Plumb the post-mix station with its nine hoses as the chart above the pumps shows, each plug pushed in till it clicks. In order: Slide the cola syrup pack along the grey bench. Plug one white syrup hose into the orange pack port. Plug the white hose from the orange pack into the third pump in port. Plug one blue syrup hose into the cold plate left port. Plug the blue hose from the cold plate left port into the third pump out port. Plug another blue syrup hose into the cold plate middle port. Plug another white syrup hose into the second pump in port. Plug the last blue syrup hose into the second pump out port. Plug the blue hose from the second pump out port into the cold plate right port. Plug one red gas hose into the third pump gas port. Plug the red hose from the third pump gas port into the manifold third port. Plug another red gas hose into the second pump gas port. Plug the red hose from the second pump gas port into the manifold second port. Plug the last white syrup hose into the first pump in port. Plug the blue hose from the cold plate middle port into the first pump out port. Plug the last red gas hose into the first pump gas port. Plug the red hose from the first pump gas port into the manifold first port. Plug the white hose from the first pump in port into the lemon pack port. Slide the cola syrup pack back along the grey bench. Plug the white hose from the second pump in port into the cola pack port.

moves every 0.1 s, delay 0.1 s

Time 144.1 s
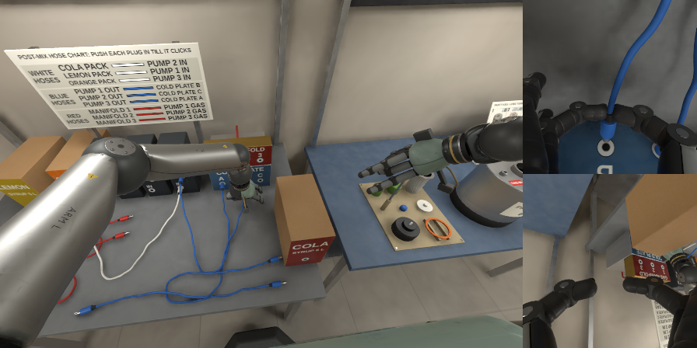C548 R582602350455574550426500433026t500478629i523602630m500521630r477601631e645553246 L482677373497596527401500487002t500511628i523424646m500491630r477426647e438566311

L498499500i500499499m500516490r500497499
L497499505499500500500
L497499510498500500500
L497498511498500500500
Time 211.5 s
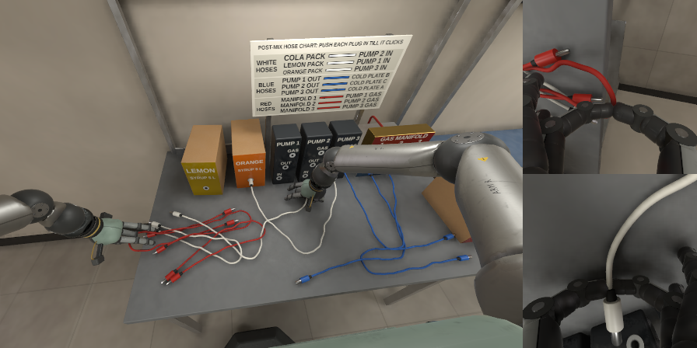C548 R548684378493596528404486526000t500491627i523579644m500508628r477577645e596568317 L389673327516597520403519487000t500511631i523422645m500497633r477422645e360561253

R500499499t500470513i500520488m500527511r500519488
Rt500467511i500514491m500535511r500517488
R502499498t500467507i500510492m500535507r500511491
R504502497t500471504i500508494m500515502r500507494
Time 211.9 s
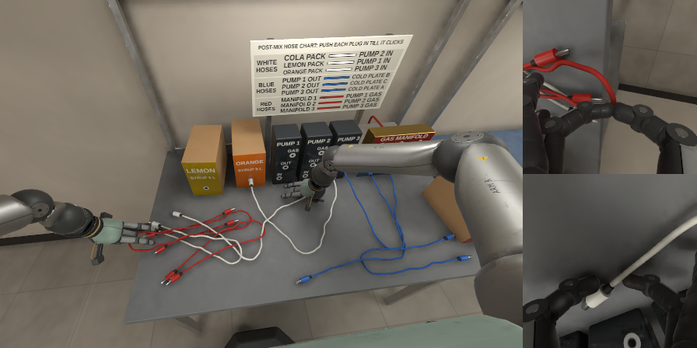C548 R547682379493596528404486525034t500477635i523595635m500528640r477596635e596568318 L389673327517597520403519487000t500511631i523422645m500497633r477422645e360561253

R505503497t500474502m500503500
R504499496t500480501m500497500
R504494494t500485500m500497500
R502489493t500493498
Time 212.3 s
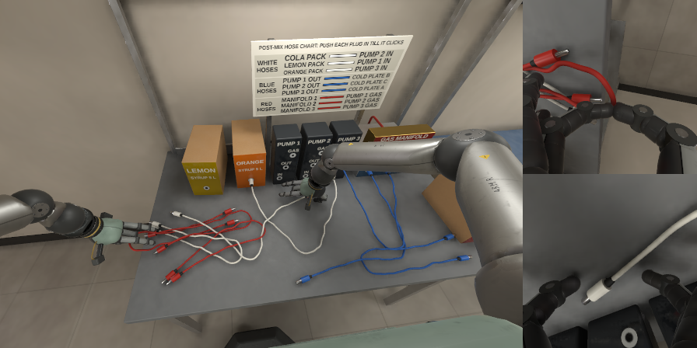C548 R547681378494596528404487525070t500455638i523602630m500542642r477602629e596567318 L389674327517597520403519487000t500511631i523422645m500497633r477422645e360561253

R500483494t500503500
R499483494t500509502
R500487495t500509503
R499492497t500507502
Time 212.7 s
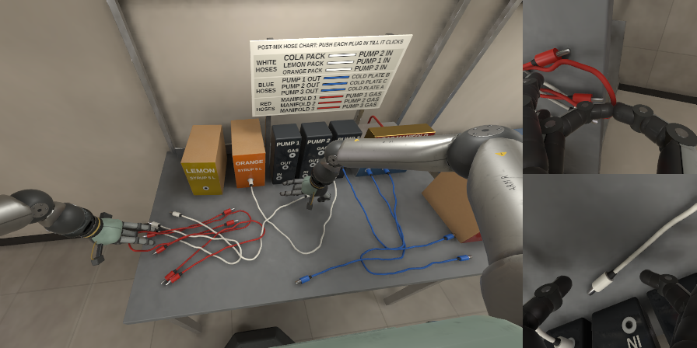C548 R547675375494596528404487525073t500450638i523602630m500541642r477602629e599564316 L389673327516597520403519487000t500511631i523422645m500497633r477422645e360560253

R500497499
hold
hold
Rt500502498m500498498
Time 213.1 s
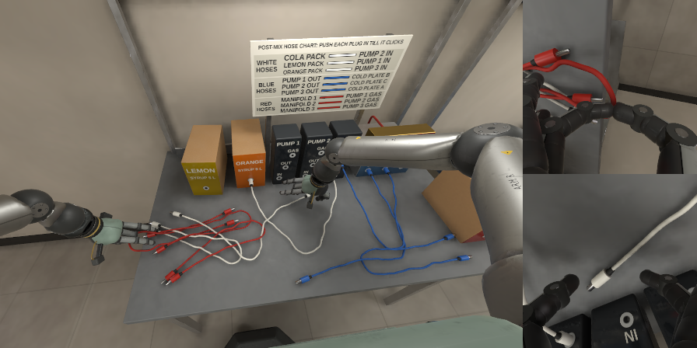C548 R547674375494596528404487525066t500457640i523602630m500541642r477602629e600563316 L389673327517597520403519487000t500511631i523422645m500497633r477422645e360560253

Rt500506493m500495493
Rt500509489m500492489
Rt500511490m500490491
Rm500490495
Rt500505497m500489498
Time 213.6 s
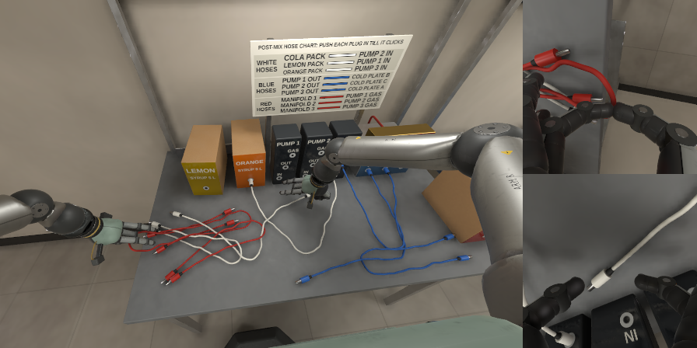C548 R547674375494596528404487525049t500466632i523602630m500532632r477602629e600563316 L389673327517597520403519487000t500511631i523422645m500497633r477422645e360561253

Rt500503499m500494499
Rt500503501m500495500
Rt500503501m500497500
Rt500504501
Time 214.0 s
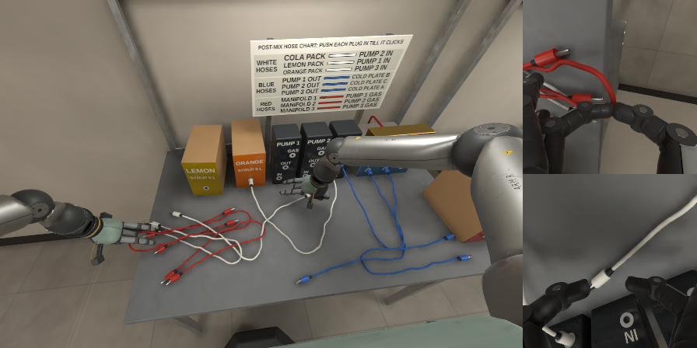C548 R547674375494596528404487525034t500472628i523602630m500523631r477602629e600563316 L389673327516597520403519487000t500511631i523422645m500497633r477422645e360561253

Rm500499500
Rt500506499i500499500m500493497r500498502
Rt500501501i500501499m500499500r500501500
Rt500501500
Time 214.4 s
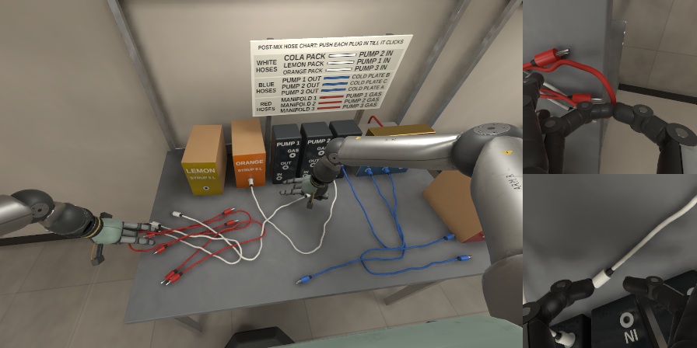C548 R547674375494596528404487525027t500475628i523601631m500520630r477602629e600563316 L389673327517597520403519487000t500511631i523422645m500497633r477422645e360561253

Rt500501500m500503501
Rt500501500i500504497
hold
Ri500502498
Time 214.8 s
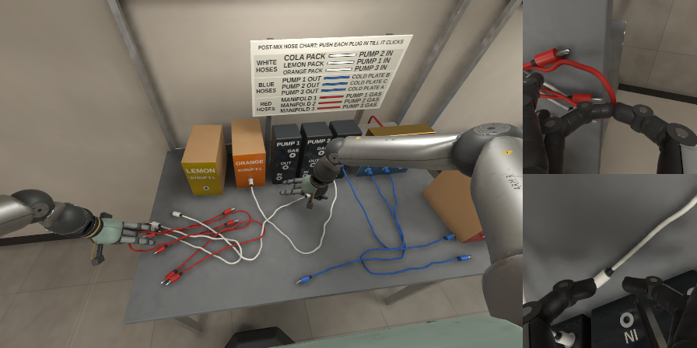C548 R547674375494596528404487525026t500477629i523602630m500520630r477603629e600563316 L389673327517597520403519487000t500511631i523422645m500497633r477422645e360561253

Rt500501500
L502500499
L508504500500500498500
L515508501500500496500
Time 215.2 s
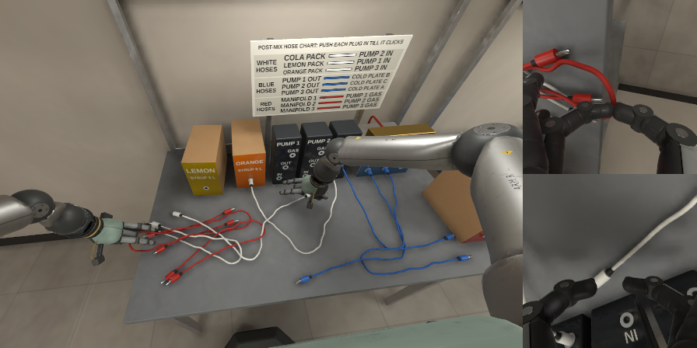C548 R547674375494596528404487525025t500478629i523603629m500520630r477603629e600563316 L389674327517597520403519487000t500511631i523422645m500497633r477422645e360561253

L518511502501500496500
L519512503501501496500
L518512502501501496500
L515510502501500497500
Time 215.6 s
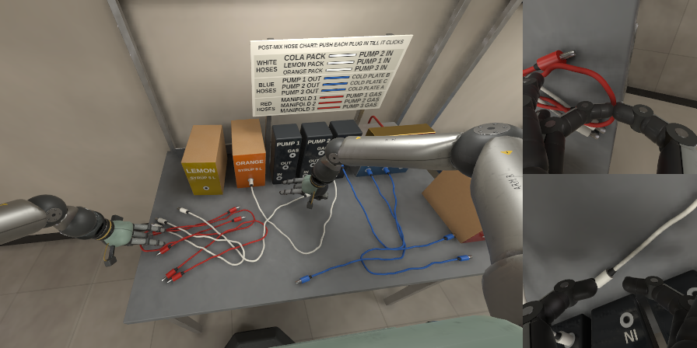C548 R547674375494596528404487525025t500478629i523603629m500520630r477603629e600563316 L397679328523595520404526488000t500511631i523422645m500497633r477422645e361564256

L509506500
hold
hold
L500499499
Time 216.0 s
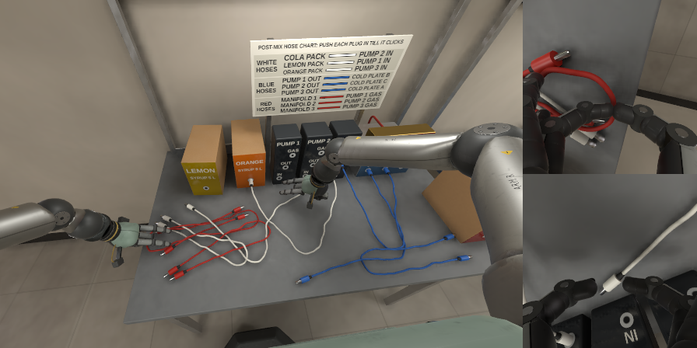C548 R547674375494596528404487525025t500478629i523603629m500520630r477603629e600563316 L400681328525595521405527488000t500511631i523422645m500497633r477422645e362566258

hold
R501499499
L500499500
hold
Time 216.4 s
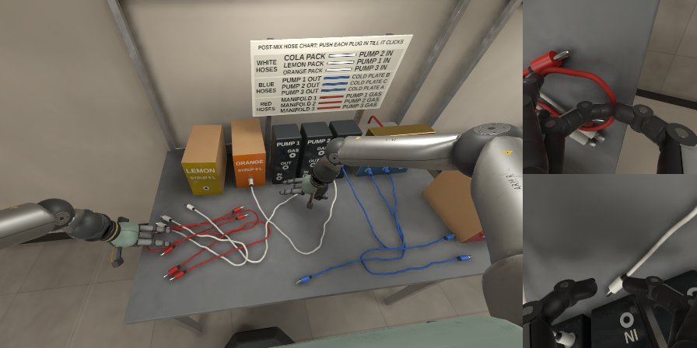C548 R547674375494596528404487525025t500478629i523603629m500520630r477603629e600563316 L399681328525595521405527488000t500511631i523422645m500497633r477422645e362566258

hold
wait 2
Lt500479484i500498499m500529473r500498499
Lt500496502i500488494m500508498r500489495
Lt500522513i500482489m500472513r500482490
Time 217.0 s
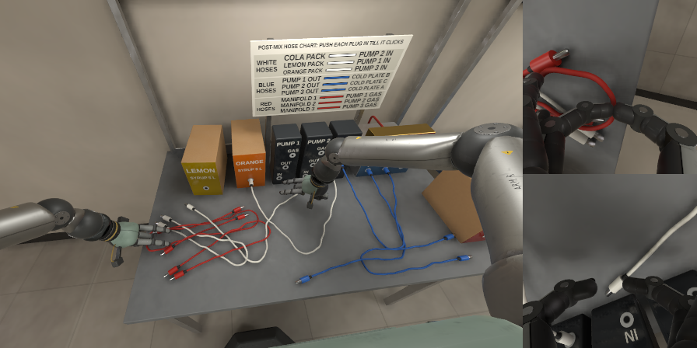C548 R547674375494596528404487525025t500478629i523603629m500520630r477603629e600563316 L399681329525595521405527488000t500511631i523421645m500497633r477421644e362566258

Lt500534513i500484489m500458513r500482489
Lt500539510i500489492m500456511r500485489
Lt500527504i500490492m500475503
Lt500524502m500491500r500495495
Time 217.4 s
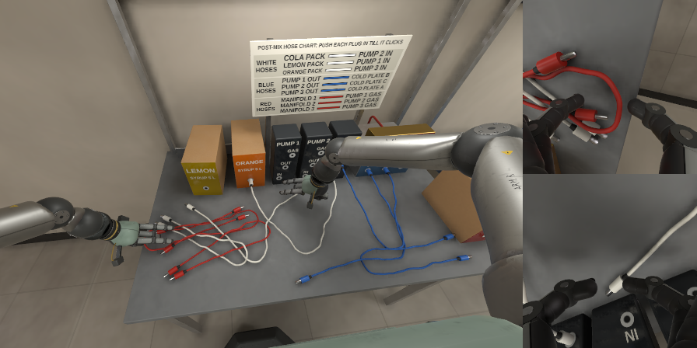C548 R547674375494596528404486525025t500478629i523603629m500520630r477603629e600563316 L400680329525594521405528489055t500532643i523403634m500459647r477401632e362565258

Lt500523500
Lt500511499
Lt500499500
hold
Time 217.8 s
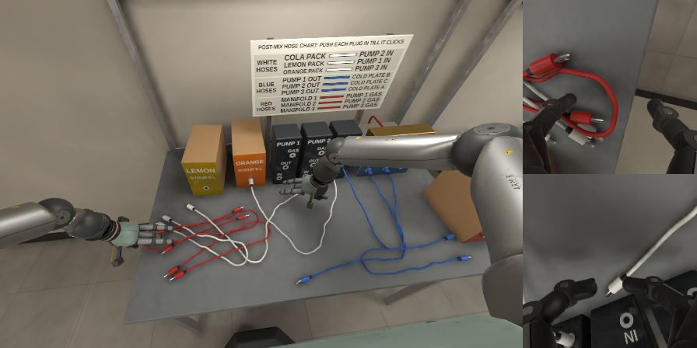C548 R547674375494596527404487525025t500478629i523603629m500520630r477603629e600563316 L399682328525595521405527488081t500552644i523398629m500454647r477398629e363566258

Lt500495501
L501498499
hold
L500498500
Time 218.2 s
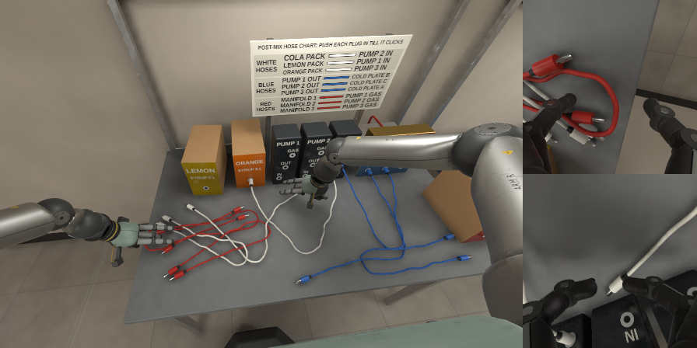C548 R547674375494596528404486525025t500478629i523603629m500520630r477603629e600563316 L399681329525595521405527488076t500548645i523398629m500454647r477398629e362566258

hold
hold
hold
L501494497
L501486496
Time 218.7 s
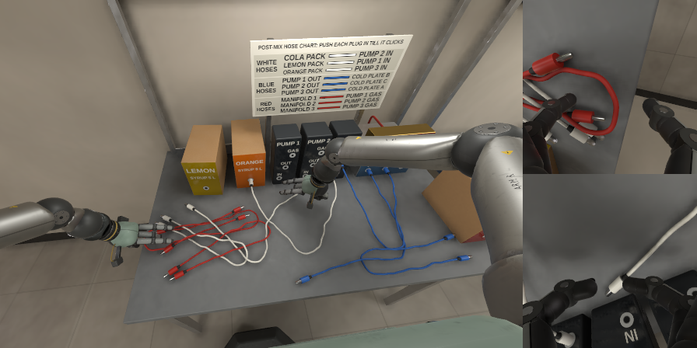C548 R547674375494596528404487525025t500478629i523603629m500520630r477603629e600563316 L399681329525595521405527488075t500547645i523398629m500454647r477398629e362565258

L500477495
L501469494e495487491
L501470493e495486490
L501476495
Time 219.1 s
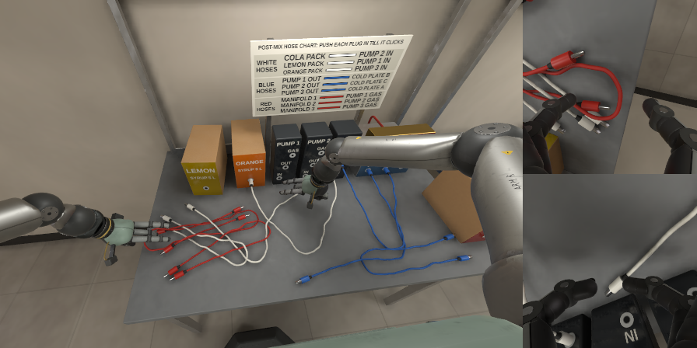C548 R547674375494596528404487525025t500478629i523603629m500520630r477603629e600563316 L399672327525595521405527488075t500547645i523398629m500454647r477398629e360562253

L501485496
hold
L501498499
hold
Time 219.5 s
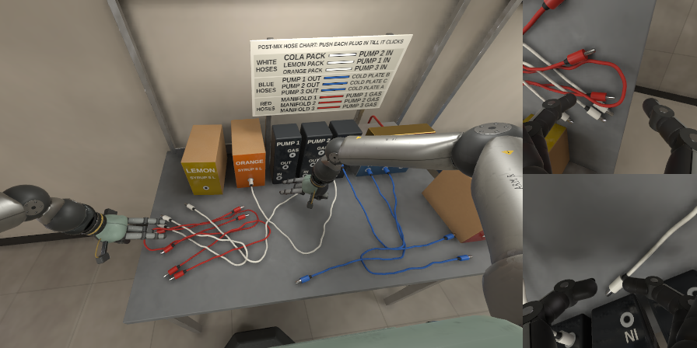C548 R547673375494596528404487525025t500478629i523603629m500520630r477603629e600563316 L399665325525595521405528488075t500547645i523398629m500454647r477398629e359558250

hold
R502487498501499499500 L504488499500501501500t500499500m500503499
R505473496501497499500e508484497 L509477499501502502500t500495496m500506494
R509460494503494499500e517475492 L523478506503505504500t500492491m500509489
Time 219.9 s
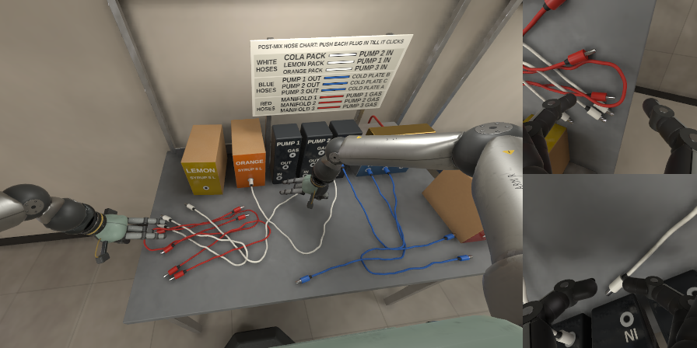C548 R547672375494596528404487525025t500478629i523603629m500520630r477603629e601562316 L400663325525595521404527489075t500547645i523398629m500455647r477398629e359558249

R514454490504491498500e523473487 L536484513506509505500t500490488m500510486
R518452489505489498500e528474481 L544489518507511506500t500490487m500510489
R519452488505487497500 L546491521508511507500t500491490m500510493
R520453487506486497500 L546489520508511507500t500493494m500510497
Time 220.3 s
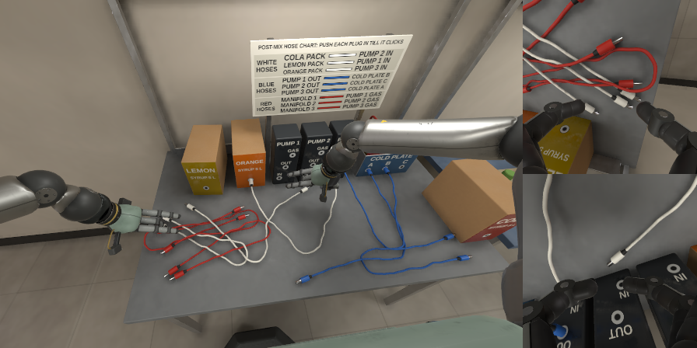C548 R552653372493594533401488512025t500478629i523603629m500520630r477603629e611551310 L413656331521595525402521502051t500537635i523398629m500468633r477398629e361556257

R521453487507485498500 L546487518508512506500m500506499
R523457485507484499500 L545486519509512505500t500497500m500505500
R523461485507484499500 L544489519510512505500t500496501m500504500e522498533
R522468485508484499500 L542490518509512504500t500493501e522496531
